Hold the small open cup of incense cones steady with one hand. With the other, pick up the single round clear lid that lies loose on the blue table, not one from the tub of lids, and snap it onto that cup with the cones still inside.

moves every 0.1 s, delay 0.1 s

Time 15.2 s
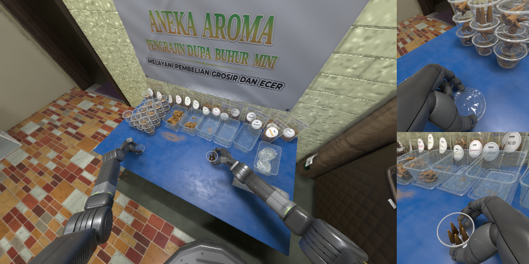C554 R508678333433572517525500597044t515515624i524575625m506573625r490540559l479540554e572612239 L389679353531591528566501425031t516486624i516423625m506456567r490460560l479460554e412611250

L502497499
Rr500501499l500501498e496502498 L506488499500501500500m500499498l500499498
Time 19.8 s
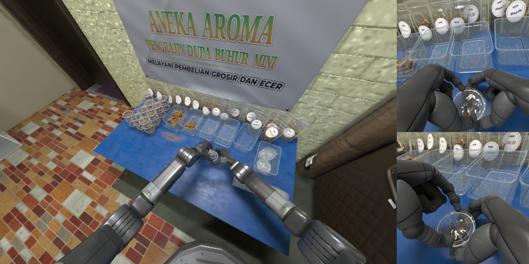C554 R508678333433572517525500597044t515515624i524575625m506573625r490542556l478542551e570613238 L505669333542591494487500401031t516486624i516423625m506455562r490457556l478459551e432616250

L500501499
L499503499
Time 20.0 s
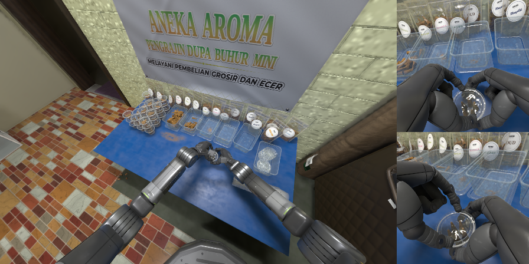C554 R508678333433572517525500597044t515515624i524575625m506573625r490542556l478542551e570613238 L505669333542591494487500401031t516486624i516423625m506455562r490457556l478459551e432616250

L499505498
L498507497
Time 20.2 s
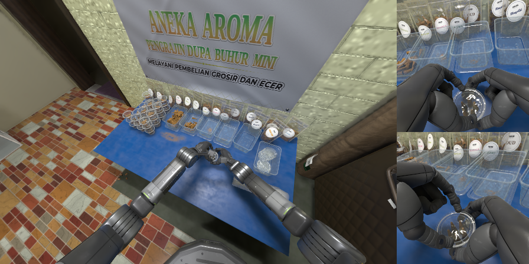C554 R508678333433572517525500597043t515515624i524575625m506573625r490542556l478542551e570613239 L505669334542590495487500401032t516486624i516424625m506455562r490457556l478459551e433617250

L498510496
L498511496
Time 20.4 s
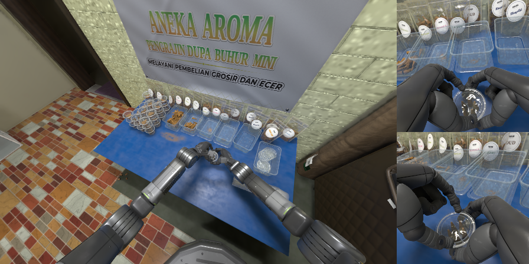C554 R508678333433572517525500597043t515515624i524575625m506573625r490542556l478542551e570613239 L505670334543590495487501401032t517486624i516424625m506455562r490457556l478459551e432617250

L498513495
hold
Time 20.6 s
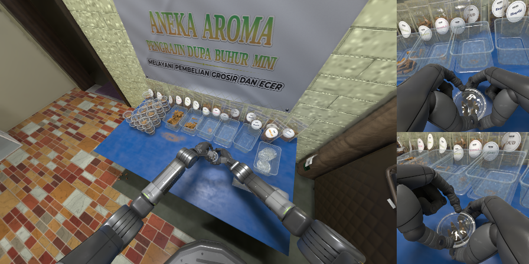C554 R508678333433572517525500597043t515515624i524575625m506573625r490542556l478542551e570613239 L505670334543590495487501401032t517487624i517424625m506455562r490457556l478459551e432617250

hold
L499508496
L500504498
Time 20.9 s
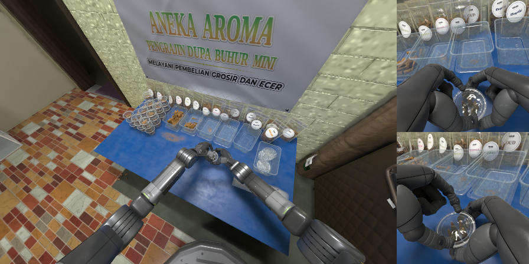C554 R508678333433572517525500597043t515515624i524575625m506573625r490542556l478542551e570613239 L505670334543590495486501401032t518486624i517424625m506455562r490457556l478459551e432617250

L501500499
L501498499
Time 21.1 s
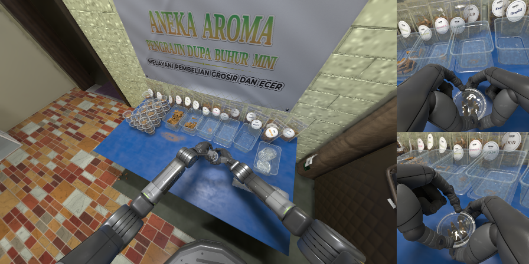C554 R508678333433572517525501597043t515515624i524575625m506573625r490542556l478542551e570613239 L505670334543590495487501401032t517486624i516424625m506455562r490457556l478459551e432617250

L501497499
hold
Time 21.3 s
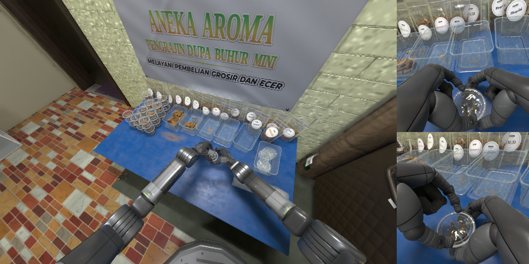C554 R507678333433572517525501597043t515515624i524575625m506573625r490542556l478542551e570613239 L505669333542591495487500401032t516486624i516424625m506455562r490457556l478459551e433616250

hold
hold
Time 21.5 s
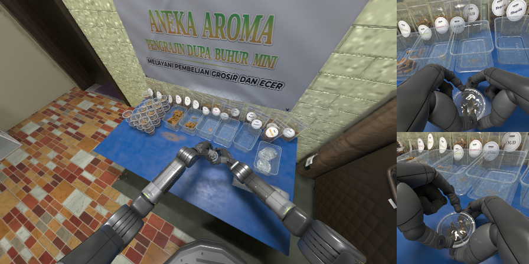C554 R507678333433572517525500597043t515515624i524575625m506573625r490542556l478542551e570613238 L505669333542591494487500401031t516486624i516423625m506455562r490457556l478459551e433616250

hold
R500499499
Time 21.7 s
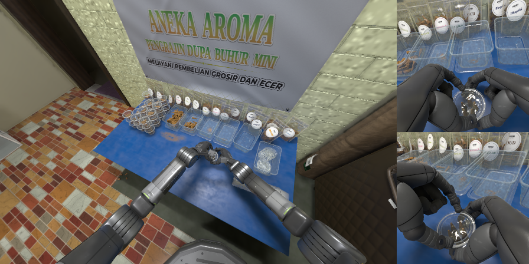C554 R508678333433572517525500597043t515515624i524575625m506573625r490542556l478542551e570613238 L505669333542591494487500401032t515486624i516423625m506455562r490457556l478459551e433616250

L500498499
hold
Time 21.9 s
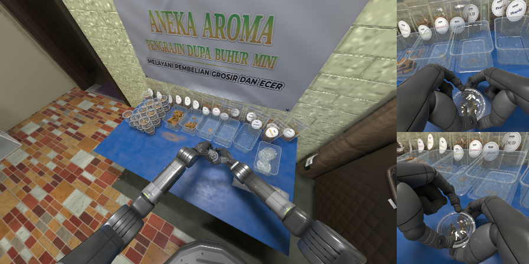C554 R508678333433572517525500597043t515515624i524575625m506573625r490542556l478542551e570613238 L505669333542591494487500401032t515486624i516423625m506455562r490457556l478459551e433616250

hold
R500499499t500509499i499494499m500497499e497502499 L500499499
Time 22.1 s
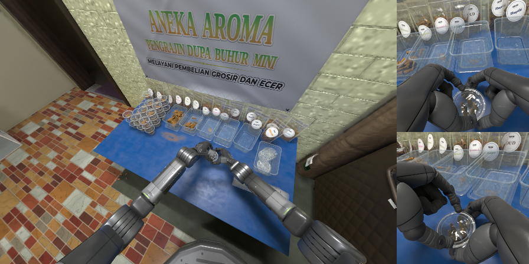C554 R508678333433572517525500597043t515515624i524575625m506573625r490542556l478542551e570613238 L505669333542591494487500401031t515486624i516423625m506455562r490457556l478459551e433617250

R500498499t500503500i500498500m500499500e496502498 L500500499t500496500i500503500m500500503r500501502l500500501
Rt500499500i500501500m500501500 Lt500506501i500493501m500501506r500502506l500501503
